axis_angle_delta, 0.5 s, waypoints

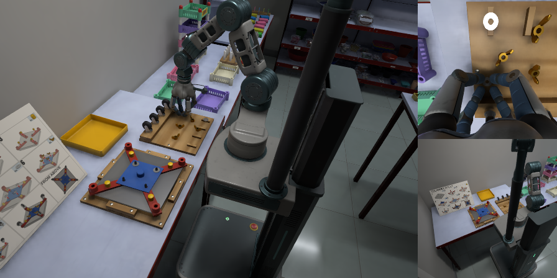R 393 -243 20, 0 0 -100, 71 70 0, 22, tips 0 -21 157, 20 0 158, 0 20 158, -21 0 158. Base. Camera 24 777 754, 17 -75 -63, -95 -29 9

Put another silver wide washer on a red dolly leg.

position: 0.0 0.0 -0.3; rotation: -0.47 -0.84 -0.27 0.2; gripper: 1.3; thumb: 0.0 0.4 0.0; index: -0.5 0.0 0.0; middle: 0.0 -0.5 0.0; ring: 0.5 0.0 0.0
base: 0.0 0.0 0.0
